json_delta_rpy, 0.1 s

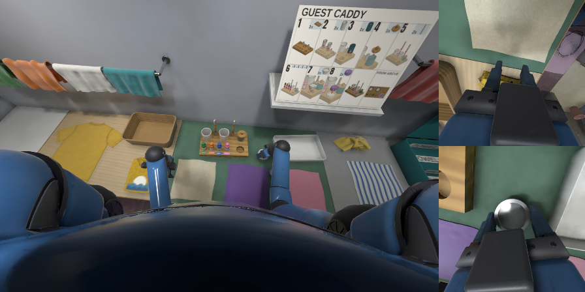R 515 -253 41, 27 13 -95, 42 -91 0, 71. L 327 284 126, 0 -1 -100, -100 0 0, 41. Base. Camera 94 5 901, 47 3 -88, 7 -100 0

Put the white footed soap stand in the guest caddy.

{"right": {"position": {"x": -0.2, "y": 0.5, "z": 5.2}, "grip": 0.69}}
